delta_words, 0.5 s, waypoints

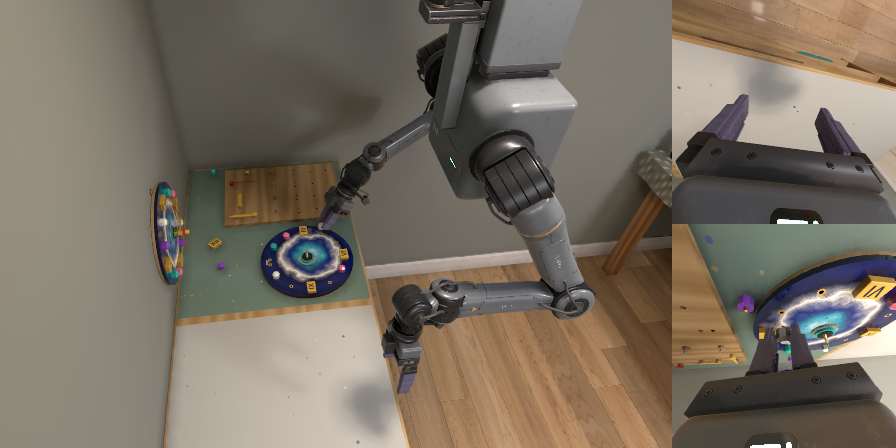R -10 1167 1156, -50 82 -27, 47 0 -88, 21. L 170 1062 570, -6 98 -19, 22 -18 -96, 94. Base. Camera 1233, 2 71 70, 100 -3 0

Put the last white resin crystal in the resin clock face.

R left 1 down 23 cw 1 close 21
